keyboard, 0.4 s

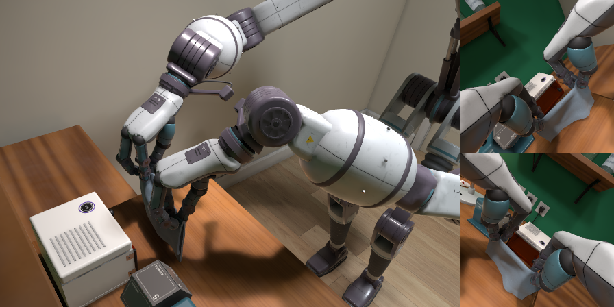R -128 499 568, -11 99 -10, -65 -15 -75, 1, tips 21 43 154, 30 64 155, 5 64 154. L -53 497 453, -13 99 -7, 94 14 31, 0, tips 21 -44 155, 31 -65 156, 6 -64 154. Camera 1377, 6 61 79, 100 -9 0

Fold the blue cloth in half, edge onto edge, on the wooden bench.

R> r1 x1 thumb 0 1 0
